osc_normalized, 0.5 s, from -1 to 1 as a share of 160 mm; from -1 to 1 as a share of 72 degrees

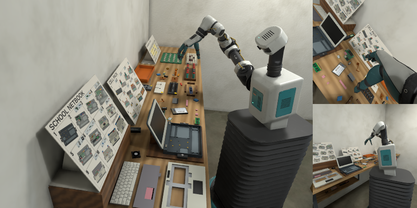R 350 -369 343, 0 0 -100, 100 0 0, 96, tips 15 -12 123, 21 106 124, 4 106 125, -13 107 122, -28 104 102. Base. Camera 920 905 810, -24 -83 -50, -96 26 3

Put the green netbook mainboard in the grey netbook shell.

[0.000, 0.000, 0.000, 0.000, 0.000, 0.000, -0.54, 0.000, 0.000, 0.000, -0.034, 0.000, 0.000, 0.013, -0.381, -0.237, 0.013, -0.411, -0.204, 0.038, -0.341, -0.023, 0.000, 0.000, 0.000]
